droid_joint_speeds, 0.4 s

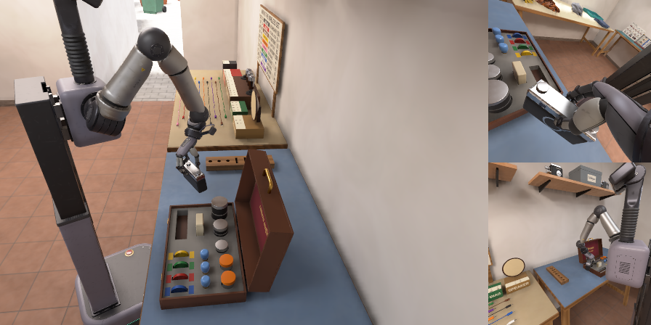R joints 150 13 -2 127 145 58 28, 300 -271 156, 14 -32 -94, -99 -4 -13, 30, tips 13 17 104, 20 60 105, 6 60 105, -8 36 47. Torso joints 832. Base. Camera -44 -1129 803, 46 69 -56, 85 -53 4

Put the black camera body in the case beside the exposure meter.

[0.26, 0.28, -0.91, 0.24, -0.17, -0.34, -0.04, 0.81, 0.000, 0.000, 0.000, 0.000, 0.000, 0.000, 0.000, 0.000, 0.000, 0.000, 0.000, 0.000, 0.000, 0.000, 0.000, 0.000]
